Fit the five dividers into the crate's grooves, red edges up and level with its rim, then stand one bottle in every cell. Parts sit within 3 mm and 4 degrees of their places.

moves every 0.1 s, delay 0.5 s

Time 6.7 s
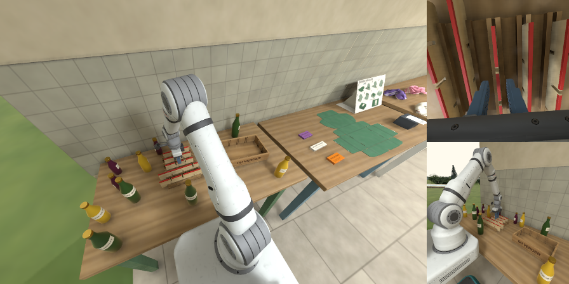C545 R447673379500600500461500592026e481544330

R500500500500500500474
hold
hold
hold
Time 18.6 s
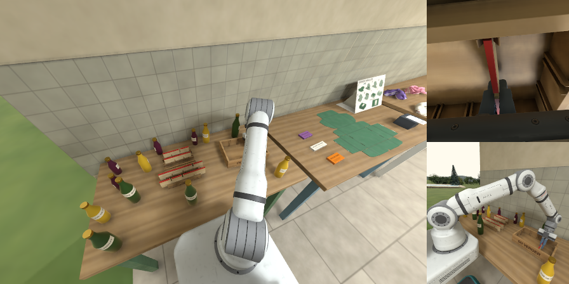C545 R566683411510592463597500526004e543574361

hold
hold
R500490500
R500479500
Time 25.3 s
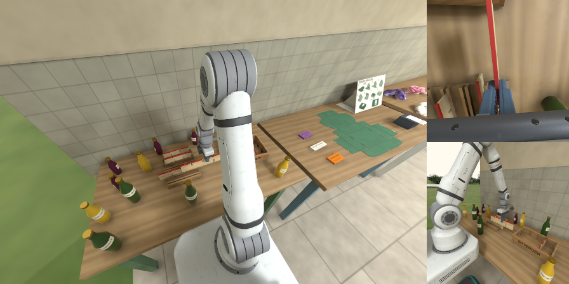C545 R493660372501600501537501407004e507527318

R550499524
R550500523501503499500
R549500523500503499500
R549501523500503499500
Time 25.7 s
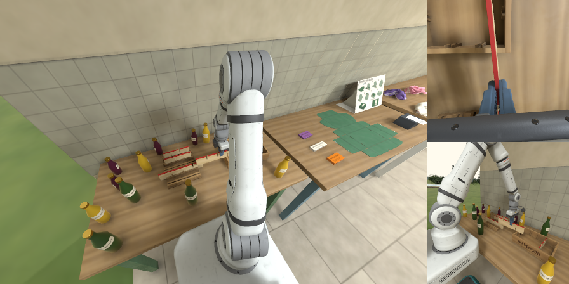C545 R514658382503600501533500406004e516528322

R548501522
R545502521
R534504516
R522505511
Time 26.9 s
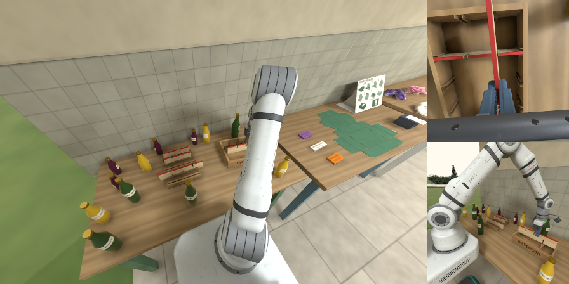C545 R558660403505600502527500404004e538539336

R497513499500500501500
R499512499500500504500
R502514500499500505500
R501519500499500504500
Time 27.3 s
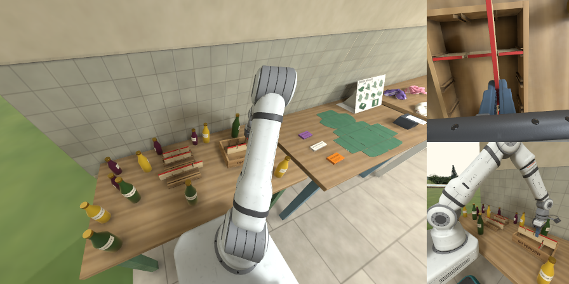C545 R558662403505600502527500404004e538539336

R501520500
R500519500
R500516500
R500512500
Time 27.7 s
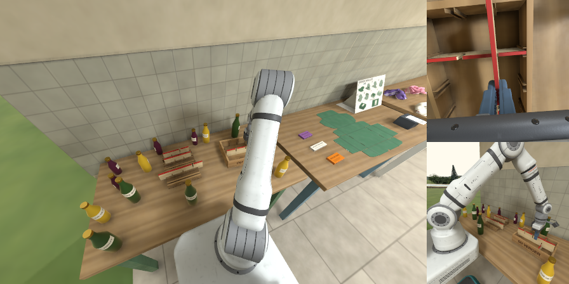C545 R557668403502600502526501404004e539542339

R500507500
R500503500
R500502499
hold
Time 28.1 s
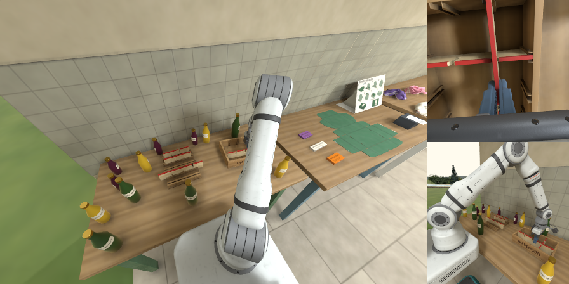C545 R558676403500600501526501404004e542547343

R500501500
hold
hold
R500501500500500500522
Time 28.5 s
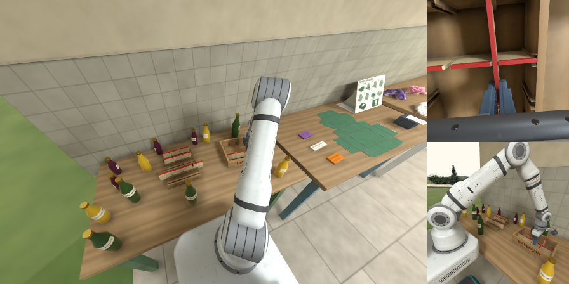C545 R558679403500600501526501404004e542549345

hold
hold
hold
hold
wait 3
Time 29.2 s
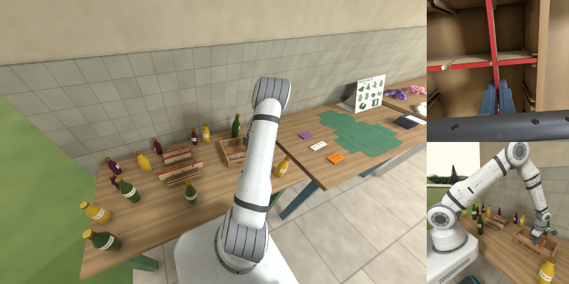C545 R558679403500600501526501404004e542549345

R500491500
R499481500
R496476499
R490477499
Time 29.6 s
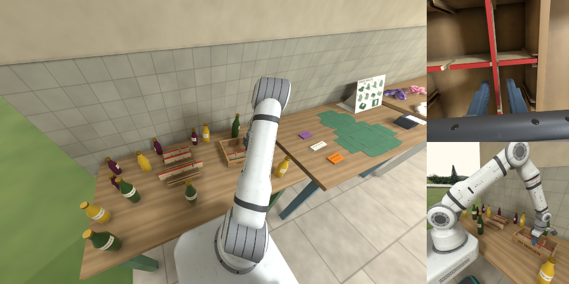C545 R558679403500600501526501404026e542549345

R475481500499499500500
R460485501
R450489501500499500500
R446493500500498500500
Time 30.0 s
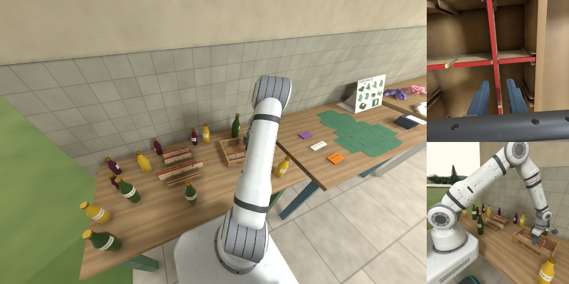C545 R557676403500600501526501404026e542547343

R444496499500497500500
R444497500500497500500
R444498500500497501500
R444498500500498501500
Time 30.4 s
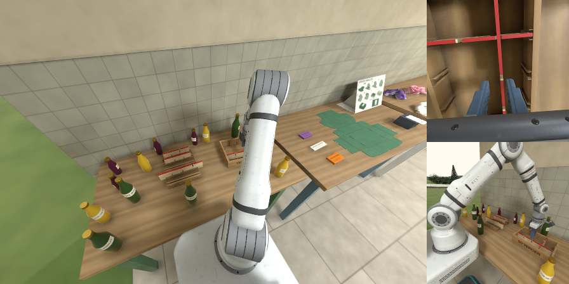C545 R548668403500600500527500404026e535542340

R444499500500498501500
R444500500500497500500
R445500500500497500500
R444500500500497501500
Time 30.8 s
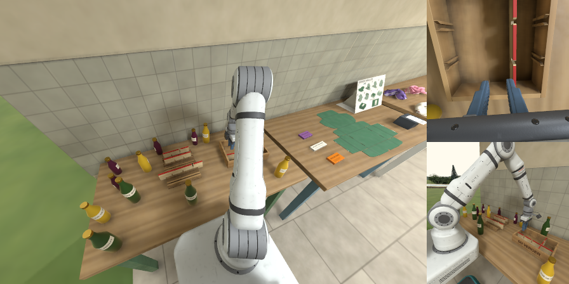C545 R525666403501600500530500405026e523540339

R444500500500497501500
R444500500
R444501500500498500500
R444501500
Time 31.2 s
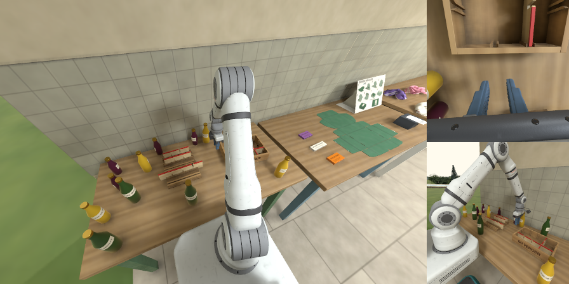C545 R502665402500600500534500406026e512540338

R445501500
R445502500
R446503500
R449504500
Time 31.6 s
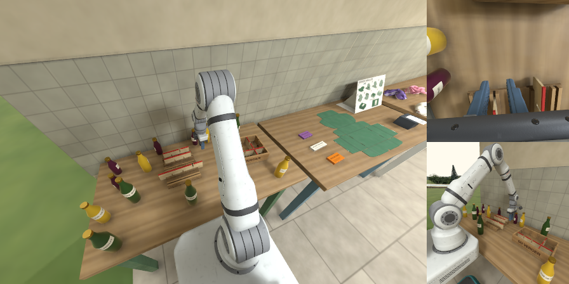C545 R478665402500600500537500407026e500543338

R461504499
R474504500
R488503500
hold
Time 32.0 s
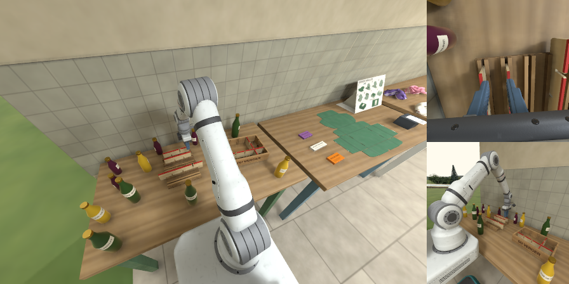C545 R458666402500600500539500408026e488548339

hold
hold
hold
R501505500
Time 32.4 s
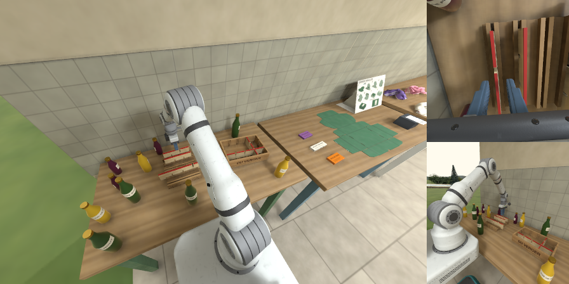C545 R439668402500600500539500408026e479554339

R501511500
R501518500
R501521500
R501520499
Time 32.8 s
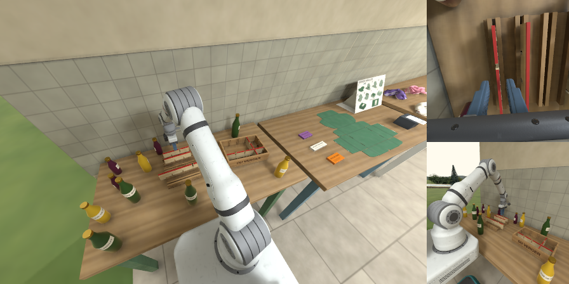C545 R437668402500600500539500408026e478555339

R500515499
R500507500
R500502500
hold
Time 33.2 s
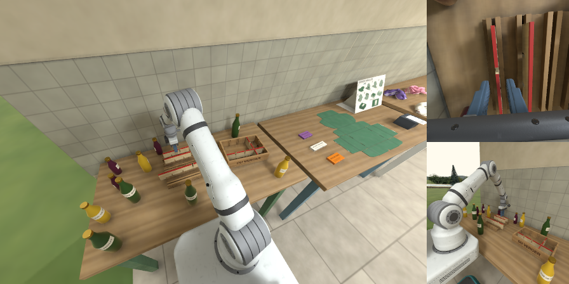C545 R438673402500600500539500408026e478557340

R500500500500500500474
hold
hold
hold
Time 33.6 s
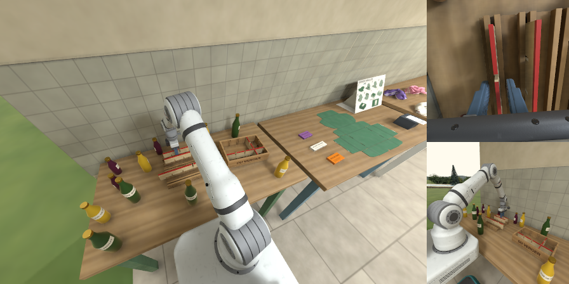C545 R438679402500600500539500408026e476560342

hold
hold
hold
hold
R500490500
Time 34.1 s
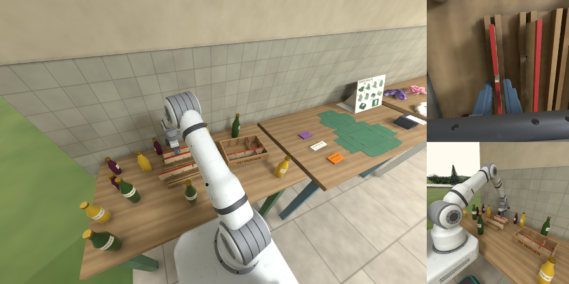C545 R438679402500600500539500408011e476560342

R501480500
R508470500
R517467501500499500500
R532468502500496500500
R544472502500493500500
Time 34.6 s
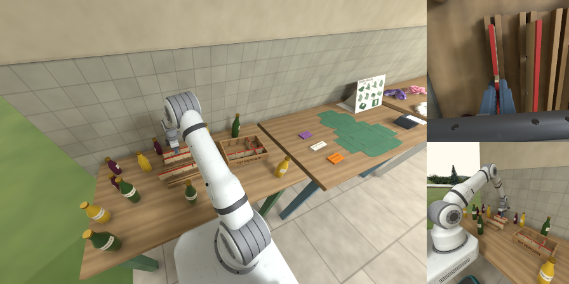C545 R438679402500600500539500408004e476560342

R552477503500486500500
R554480503500480500500
R555485504500476499500
R555488504500475499500
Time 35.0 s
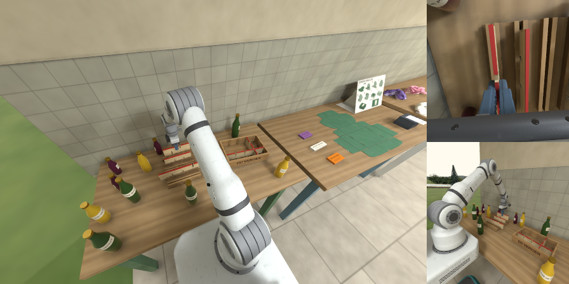C545 R441668402500600501539501408004e480553339

R556493503500474499500
R557497503500474500500
R557501503500474500500
R557502504500474499500
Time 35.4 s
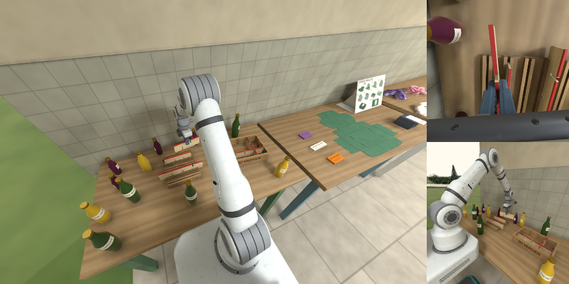C545 R461658404499600501555501417004e492544336

R557503504500474499500
R557503503500474499500
R557504503500475500500
R557504503500475499500
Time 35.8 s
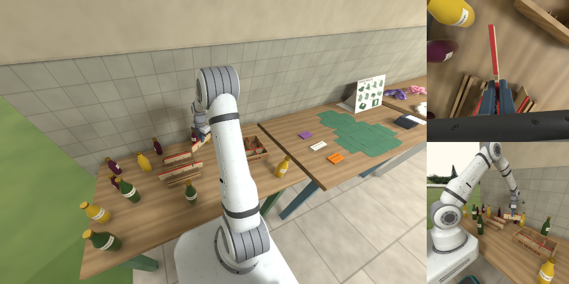C545 R484655405499600501582501442004e504539335

R557505504500474499500
R556505504500475499500
R555505503500479500500
R552506503500484500500
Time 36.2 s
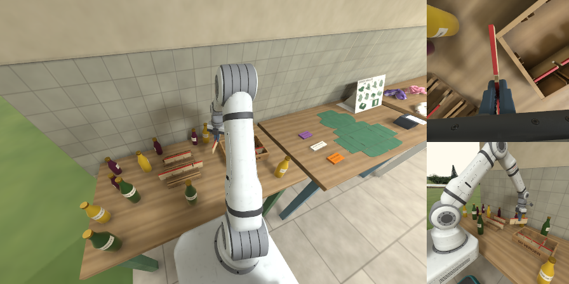C545 R508656407499600501597501476004e515538336

R540507502500490500500
R526507501
R513504501
hold
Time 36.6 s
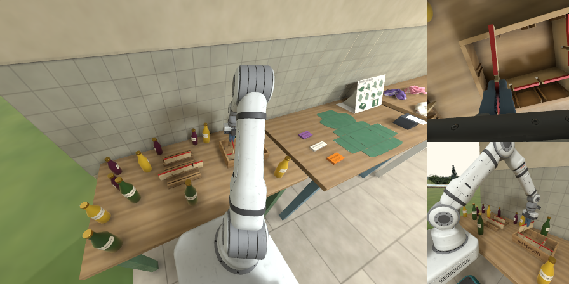C545 R532658408500600500599500511004e527539338

hold
hold
hold
hold
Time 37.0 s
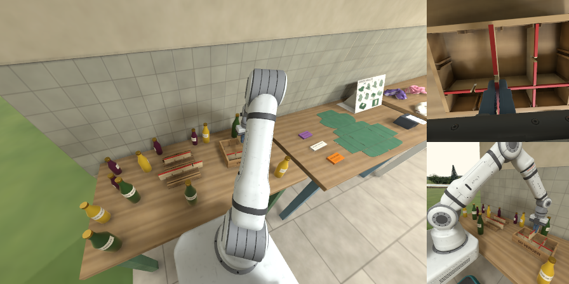C545 R548661409499600500596501527004e535542340

R499506500
R499512500
R499516500
R500516500
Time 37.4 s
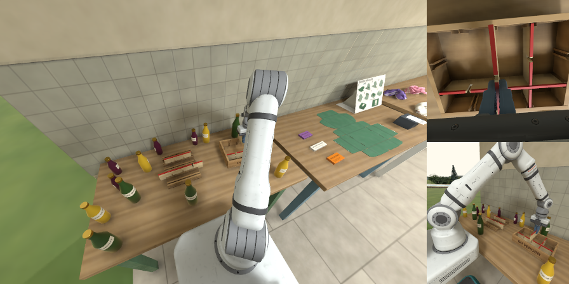C545 R550661410500600500596500527004e536543340

R500519500
R500522500
R500523500
R500520499
R500514499
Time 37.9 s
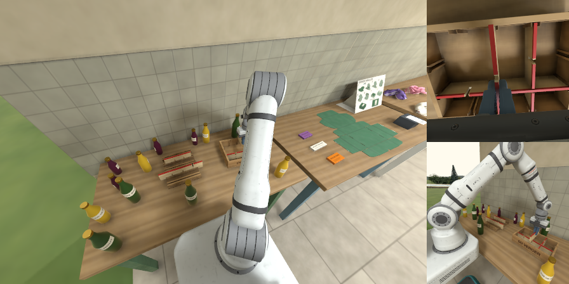C545 R550666410499600500596500527004e536545342

R500509500
R500506500
R500504500
hold
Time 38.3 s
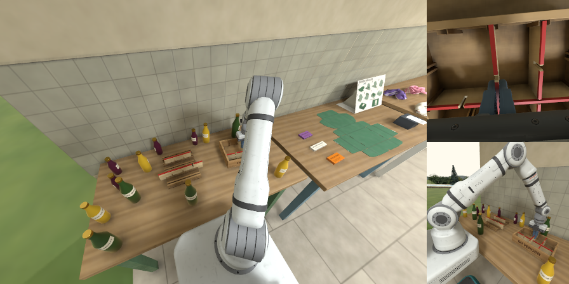C545 R550674410500600500596500527004e537549346

hold
R500501499500500500522
hold
hold
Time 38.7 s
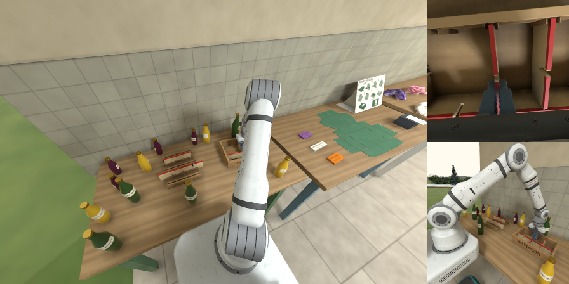C545 R550679410500600500596500527004e537552349

R500500500
hold
hold
hold
hold
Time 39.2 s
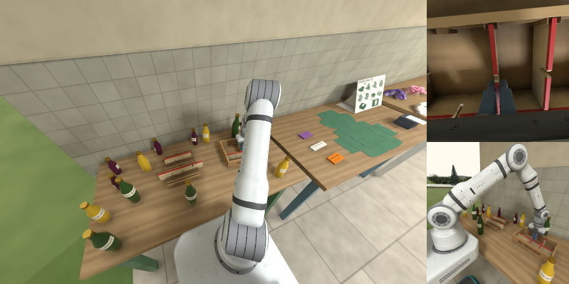C545 R550679410500600500596500527005e538552349

hold
R500490500
R499481500
R496477499
R491479496500501500500
R478482490500504500500
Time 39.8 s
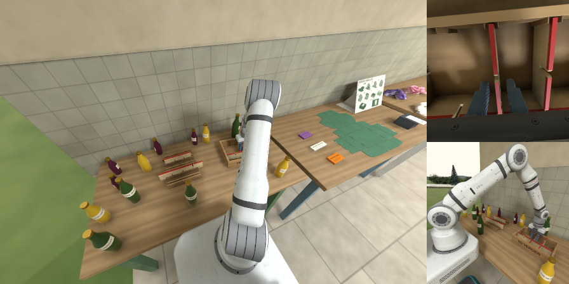C545 R550680410500600500596500527026e538552349

R464486484500509500500
R453490480500517500500
R449494478500524500500
R447496477500527500500
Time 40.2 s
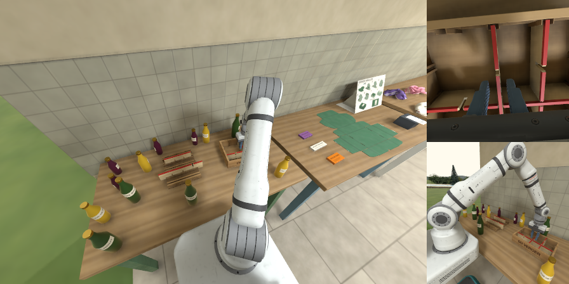C545 R549674410500600500596500527026e537549346

R447497477500528500500
R448498477500529500500
R448499477499529501500
R448498478500529501500
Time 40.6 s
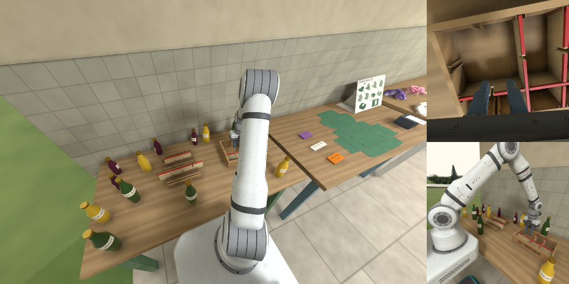C545 R536668404500600501599500514026e529542340

R447499478500529501500
R447499477500529501500
R448499477499529501500
R448499477499528500500
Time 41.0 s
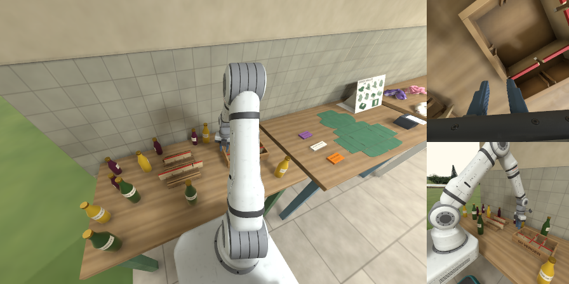C545 R514666394501600501597500474026e518537335

R448499478500528500500
R449500478500525501500
R452502479500520501500
R463504484500512501500
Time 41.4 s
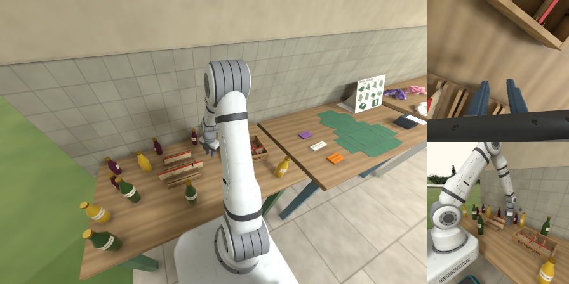C545 R492666385500600501578501438026e507534330

R475505490500505500500
R488503495
hold
R500500500
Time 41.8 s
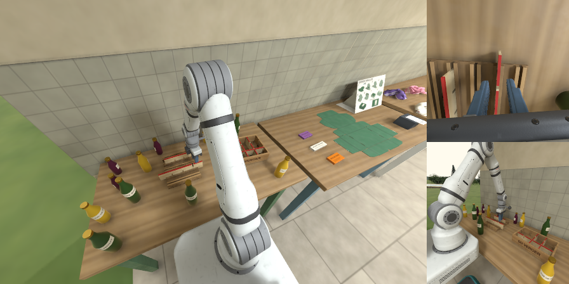C545 R471666375500600500549500413026e496534325

hold
hold
hold
R500505500
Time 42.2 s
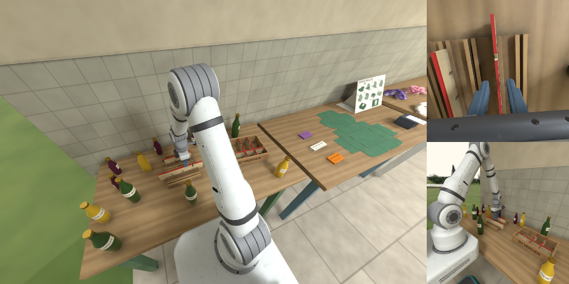C545 R459668370500600500539500408026e489535323

R499512500
R499519500
R500523500
R500520499
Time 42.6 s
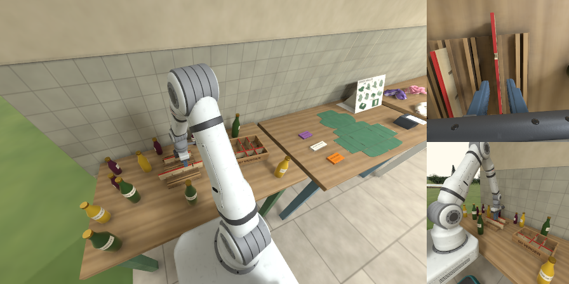C545 R459668370500600500539500408026e489535323

R500515499
R500508500
hold
hold
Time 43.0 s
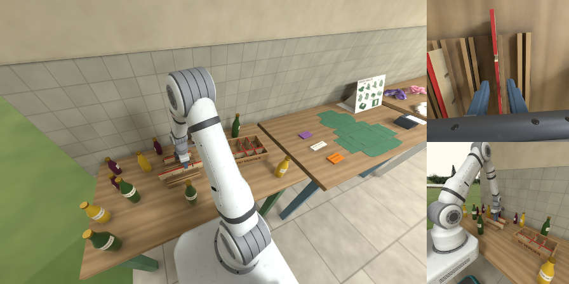C545 R458673370500600500539500408026e487537326

R500499499500500500474
hold
R500500500
hold
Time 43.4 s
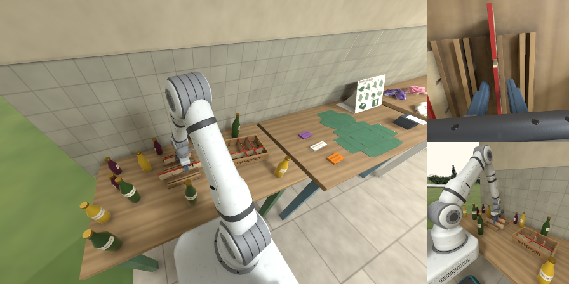C545 R458679370500600500539500408026e485541329

hold
hold
hold
hold
R500491500
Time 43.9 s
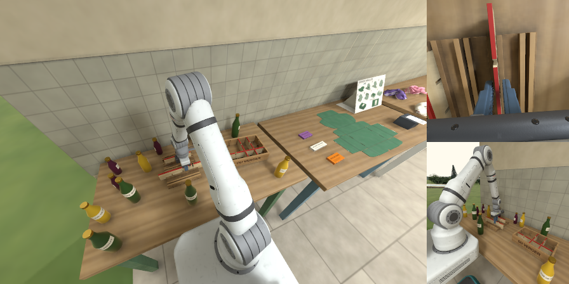C545 R458679370500600500539500408014e485541329

R501480501
R506469503500496501500
R513464506500490501500
R521467511500480500500
R527473514500470499500
